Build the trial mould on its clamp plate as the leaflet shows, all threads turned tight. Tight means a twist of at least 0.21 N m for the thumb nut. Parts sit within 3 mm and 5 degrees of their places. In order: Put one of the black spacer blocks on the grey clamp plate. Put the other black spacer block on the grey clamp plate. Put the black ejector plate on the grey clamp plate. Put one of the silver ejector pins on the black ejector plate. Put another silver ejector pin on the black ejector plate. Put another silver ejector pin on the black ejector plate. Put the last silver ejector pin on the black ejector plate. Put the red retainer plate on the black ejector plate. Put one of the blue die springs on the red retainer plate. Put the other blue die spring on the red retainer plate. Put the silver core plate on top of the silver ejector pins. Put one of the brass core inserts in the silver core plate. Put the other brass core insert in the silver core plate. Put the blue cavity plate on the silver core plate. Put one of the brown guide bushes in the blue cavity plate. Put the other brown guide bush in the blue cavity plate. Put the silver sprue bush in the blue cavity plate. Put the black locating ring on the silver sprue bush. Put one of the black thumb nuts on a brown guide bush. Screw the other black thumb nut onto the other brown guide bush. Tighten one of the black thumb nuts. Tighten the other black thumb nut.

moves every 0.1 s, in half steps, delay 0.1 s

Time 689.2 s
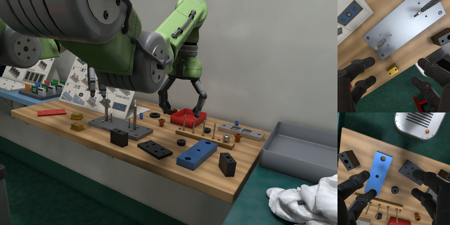C519 R514556424499600500401499517067t518454647i518538647m482538647r482462647e486515356 L439559478500600500533500405067t518546647i518463647m482463647r482537647e406519412

R556516480501484498500t500508500i500494500m500494500r500506500 L541490476498532499500t500491500i500505500m500505500r500495500
R539512482498488499500t500511500i500495500m500495500r500505500 L533492477500526500500t500489500i500504500m500504500r500496500
R530508485498490499500t500505499i500498499m500498499r500502499 L525492481500520500500t500495500
R536510483501488498500t500509498i500484496m500484496r500516496 L518494484500516500500t500491498i500516496m500516496r500484496
R552514479501484498500t500503500i500499500m500499500r500501500 L516498482498516499500t500497500i500501500m500501500r500499500
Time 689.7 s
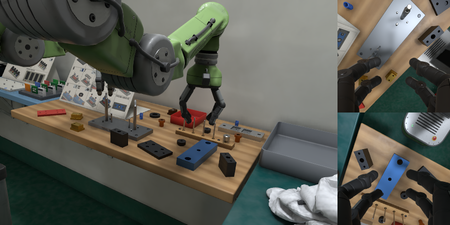C519 R526560420500600500400500504045t518467647i518528647m482528647r482472647e488515356 L448557474500600500510500401046t518533647i518471647m482471647r482529647e408517412

R561518477500482500500t500504500i500495499m500495499r500505499 L516500482500516500500t500495499i500506499m500506499r500494499
R560518478500482500500i500507502m500507502r500493502 L518500481500516500500t500499500i500493501m500493501r500507501
R547512486501486498500 L517500478500518500500
R531510489500490497500 L519500472498522499500t500500501
R531514489500488497500i500502500m500502500r500498500 L522500469500524500500
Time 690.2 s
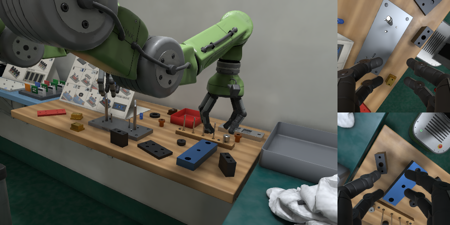C519 R540564416499600500401499490039t518471646i518527647m482527647r482473647e492516357 L453557469500600500495500400039t518528646i518473646m482473646r482527646e408518410

R538524487500486500500 L522500466501526498500
R536542490500490500500 L520500468500526500500
R526560493e508516503 L518500471498524499500
R512564494 L519500469498522499500
R502554497 L516502467500524500500
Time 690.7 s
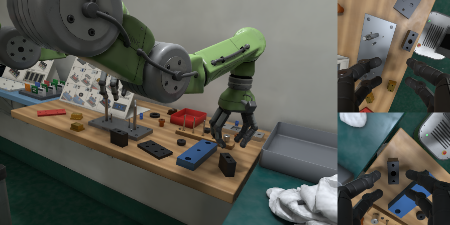C519 R548574414499600500402499482040t518472646i518528647m482528647r482472647e495518359 L458558461500600500473500404041t518528647i518472646m482472646r482528646e408518408

R497530498 L513502470500522500500
L510502475500518500500
R497500500 L509502476498516499500
L509502476500516500500
L509504476500516500500
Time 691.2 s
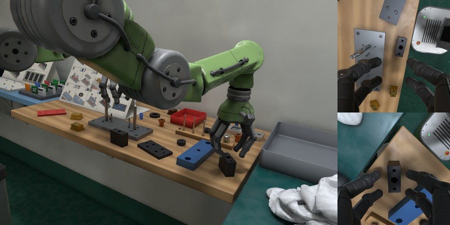C519 R548580414500600500402500483040t518472646i518528647m482528647r482472647e495521358 L462558454500600500456500410041t518528647i518472646m482472646r482528646e408519405

L508506473500518500500
L508518473498520499500
L506536477498520499500
Re500502500 L504564485500512500500e489520489
L501584493
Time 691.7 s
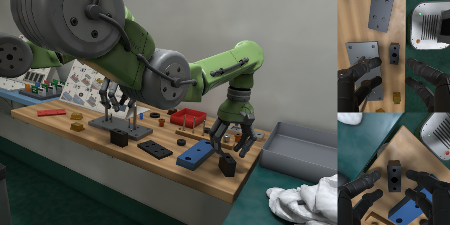C519 R548580414500600500402500483040t518472646i518528647m482528647r482472647e495521358 L464564448500600500442500418041t518528647i518472646m482472646r482528646e406522403

R498498499 L498582499
L497564500
L498536499
hold
hold
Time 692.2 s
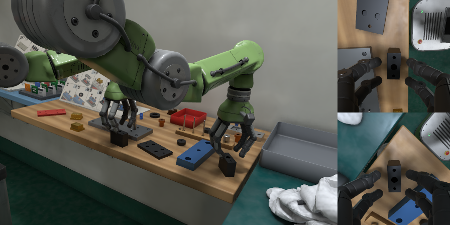C519 R548580414500600500402500483040t518472646i518528647m482528647r482472647e495521358 L464580448500600500442500419041t518528647i518472646m482472646r482528646e404528401

L498498499
hold
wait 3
R497498498
hold
hold
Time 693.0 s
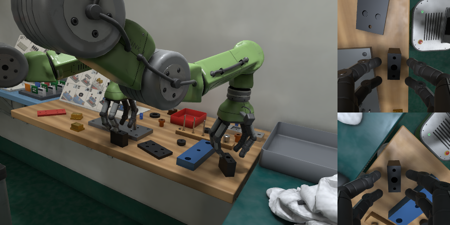C519 R548580414500600500402500483040t518472646i518528647m482528647r482472647e495521358 L465580448500600500442500419041t518528647i518472646m482472646r482528646e404528401

hold
L497516500
L494534501500502500500
L494542501
L498538499
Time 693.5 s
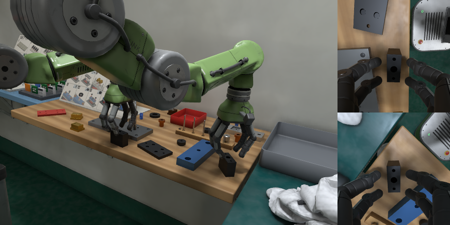C519 R548580414500600500402500483040t518472646i518528647m482528647r482472647e495521358 L464583448500600500442500419041t518528647i518472646m482472646r482528646e404529401

L498522499
L498508499
hold
hold
hold
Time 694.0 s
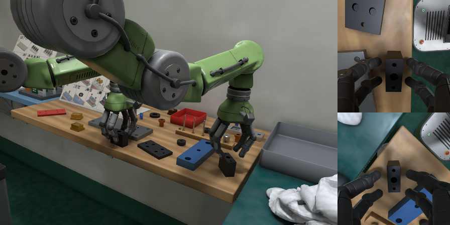C519 R548580414500600500402500483040t518472646i518528647m482528647r482472647e495521358 L464589448500600500441500419041t518528647i518472646m482472646r482528646e404530401

hold
L498498499
hold
hold
L498498499
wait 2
Lt500493499i500505500m500505500r500495500
Lt500488499i500510500m500510500r500490500
Lt500487500i500511501m500511501r500489501
Lt500490500i500511500m500511500r500489500
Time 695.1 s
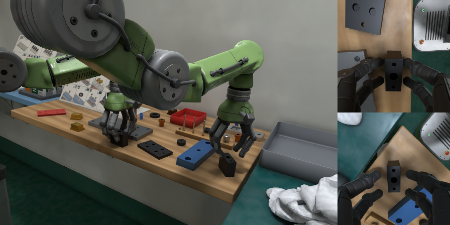C519 R548580414500600500402500483040t518472646i518528647m482528647r482472647e495521358 L464588448500600500441500419027t518520646i518477646m482477646r482523646e403530401

L498498499t500498499i500503499m500503499r500497499
Lt500486493i500522490m500521490r500480490
Lt500474485i500538477m500537478r500464478
Lt500468480i500545470m500544470r500457471
R498498499 Lm500543472r500458472
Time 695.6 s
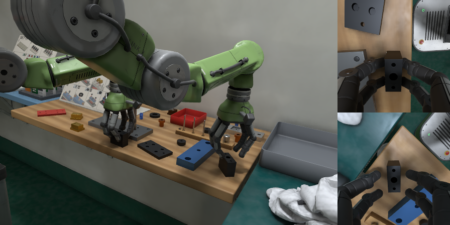C519 R548580414500600500402500483040t518472646i518528647m482528647r482472647e495521358 L464589448500600500441500419019t518517646i518481646m482482646r482517645e403530401

Lt500469482r500459473
L498482499t500470482
L497460500
L495444509
L488440521
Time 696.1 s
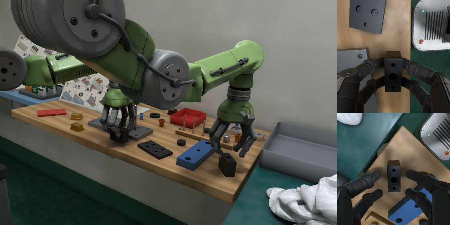C519 R548580414500600500402500483040t518472646i518528647m482528647r482472647e495521358 L464584448500600500441500419019t519516645i518481646m482482645r482517645e403530401

L484444530500510500500
L484454530500526500500
L485464529500536500500
L485468529500540500500e510502516
Re500498500 L484470530500540500500
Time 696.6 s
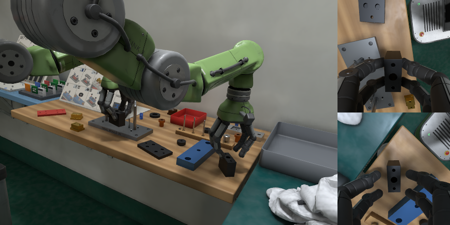C519 R548580414500600500402500483040t518472646i518528647m482528647r482472647e495521358 L460573456500600500427500431019t519516645i518481646m482482645r482517645e405526403

L482470529500540500500
L485468529500540500500
L483472528500538500500
L484472530500538500500
L484470530502540501500
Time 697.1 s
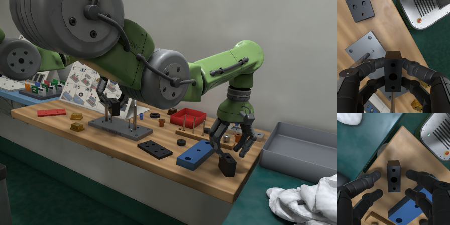C519 R548580414500600500402500483040t518472646i518528647m482528647r482472647e495521358 L456566464500600499408500461019t519516645i518481646m482482645r482517645e408525407

L484470530502540501500
L485470529500540500500
L484470530500538500500
L485470529500538500500
L482470529500540500500
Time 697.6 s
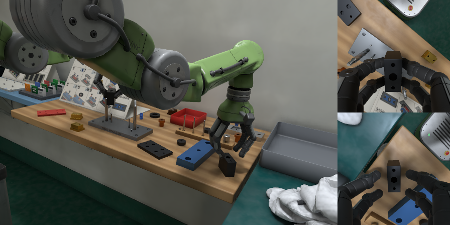C519 R548580414500600500402500483040t518472646i518528647m482528647r482472647e495521358 L452559472500600500400500495019t519516645i518481646m482482645r482517645e410522413

L483472528500540500500
L484470530503538500500
L485470529502538501500
L483470528500540500500
L482472529500540500500
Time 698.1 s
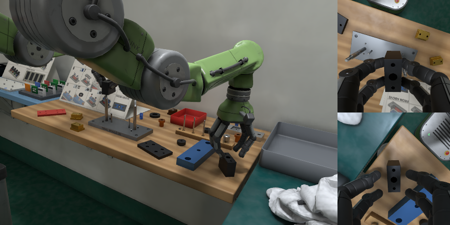C519 R548580414500600500402500483040t518472646i518528647m482528647r482472647e495521358 L449553480500600500405500531019t519516645i518481646m482482645r482517645e411518418

L481474534500534500500
L482476536500524500500
L483488532500514500500t500470483m500543472r500459475
L487508523
L491516511
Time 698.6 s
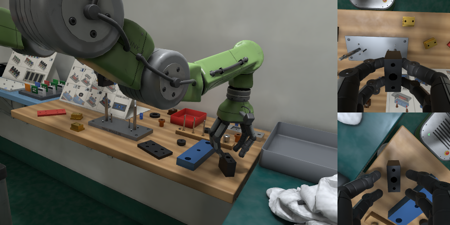C519 R548580414500600500402500483040t518472646i518528647m482528647r482472647e495521358 L444549489500600499414500552019t519516645i518481646m482482645r482517645e412513424

L496508502503500500500
hold
hold
hold
hold
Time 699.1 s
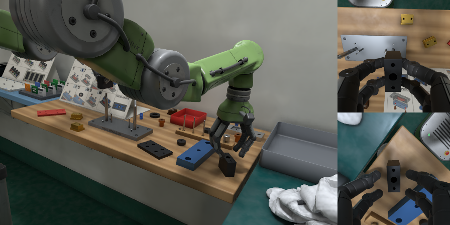C519 R548580414500600500402500483040t518472646i518528647m482528647r482472647e494521358 L444551490500600500414500552019t519516645i518481646m482482645r482517645e412516425

L500504500500502500500
L501512498498504499500
L501526498498504499500e500510500
L500536497e497514495
Re502500501 L497546498e498522493
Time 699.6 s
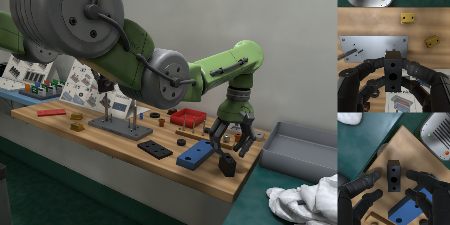C519 R548580414500600500402500483040t518472646i518528647m482528647r482472647e495521358 L444555490500600499416501554019t519516645i518481646m482482645r482517645e412517425

L497548498
L498554499
L500566497
L500574497
L498572496
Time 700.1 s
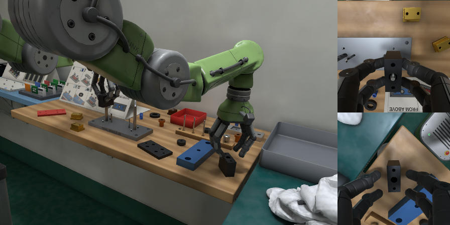C519 R548580414500600500402500483040t518472646i518528647m482528647r482472647e495521358 L444571490500600499416501554019t519516645i518481646m482482645r482517645e411525423

L498556496
L498540496
L498528496
L498520499i500544470r500460475
L498510499
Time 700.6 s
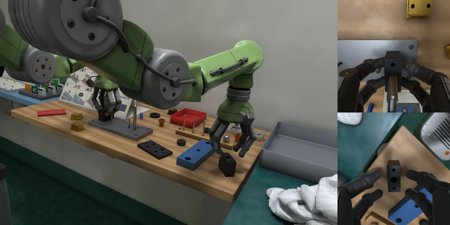C519 R548580414500600500402500483040t518472646i518528647m482528647r482472647e494521358 L444584490500600499416501554019t519516645i518481646m482482645r482517645e410530422

hold
L498498496
hold
R498502499 L500500497t500477488i500536480m500534481r500468483
R498516499 Lt500492497i500514495m500513495r500488496
R498532499 Lt500501500i500500501m500500501r500500501
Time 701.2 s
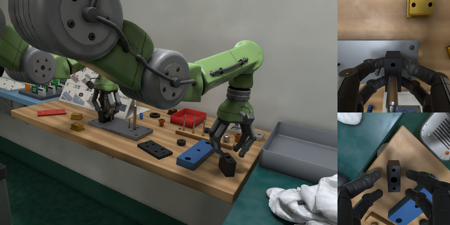C519 R548580414500600500402500483040t518472646i518528647m482528647r482472647e495521358 L444585490501600499416501554019t519516645i518481646m482482645r482517645e410531421

R498538499 Lt500501500i500499500m500499500r500501500
R500536500501500498500 Lt500501500i500498500m500498500r500501500
R498522499 Lt500501499i500498499m500498499r500501499
L498498499t500505500i500495500m500495500r500505500
R498498499 L498482499t500509500i500493500m500493500r500508500
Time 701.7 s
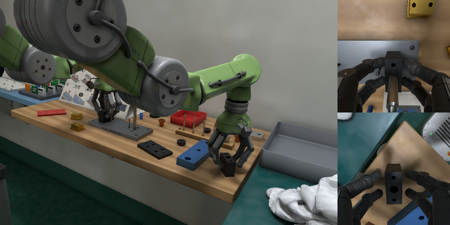C519 R548588414500600500402500482040t518472646i518528647m482528647r482472647e494524358 L444585490500600499416501554025t519520646i518479646m482479646r482520646e410531422

L498466499t500508501i500495501m500494501r500507501
L498458499t500504501
L498460499t500501501
L500474497i500499500
Lm500499500
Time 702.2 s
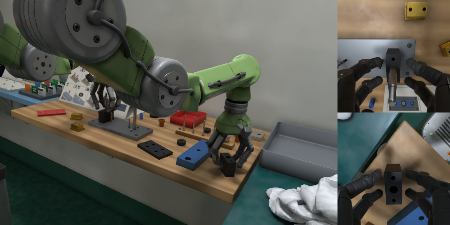C519 R548588414500600500402500482040t518472646i518528647m482528647r482472647e494524358 L444578490501600499416501554039t519528646i518473647m482473646r482528646e410528422

L498498499
hold
Rt500502500i500497500m500497500r500503500
Rt500508500i500491500m500491500r500509500
Rt500511500i500488500m500488500r500512500
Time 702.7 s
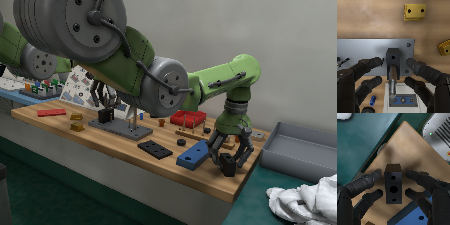C519 R548588414500600500402500482038t518473646i518527647m482527647r482473647e494524358 L444576490500600499416501554040t519528647i518472647m482472646r482528646e410528422

Rt500511500i500488500m500488500r500512500
Rt500502500i500495499m500495499r500505499
Rt500512495i500480491m500480491r500520491
Rt500524487i500463478m500463478r500537478
Rt500532481i500455469m500455469r500546468
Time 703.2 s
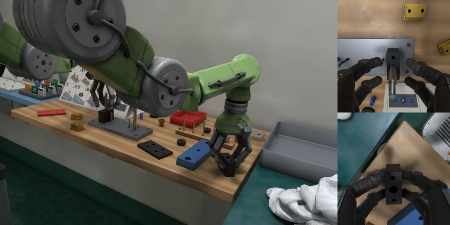C519 R548588414500600500402500483021t518481646i518518646m482518647r482481647e494524358 L444576490500600499416501554040t519528647i518472647m482472646r482528646e410528422

Rr500545469 L498496499500498500500
Rr500544470 L494484498500486500500
R498492499t500530483 L490472497500472500500
R498474499 L487464497500462500500
R493454502 L487464497500460500500
